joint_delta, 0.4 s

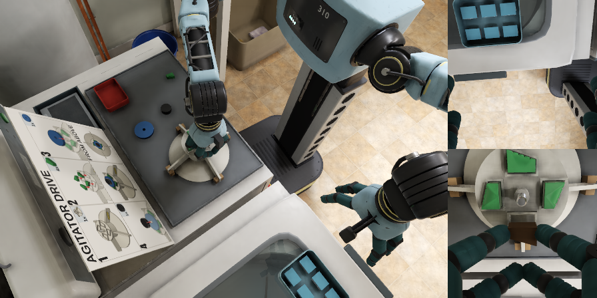R joints 89 -8 -88 61 88 -91 -115, 473 109 135, 0 0 -100, -100 -9 0, 18, tips 19 -17 130, 19 18 131, -19 6 126, -19 -6 126. L joints 25 114 -9 107 -63 99 -78, 350 451 300, 0 0 -100, 0 -100 0, 112, tips 19 66 131, 19 -66 131, -19 -66 131, -19 66 131. Torso joints 757. Base. Camera 648 421 882, -25 -35 -90, -86 51 4

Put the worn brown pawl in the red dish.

R528563529542517463569485t500512496i500481493m500495497r500506497 L498500503500501500501500 B500500500
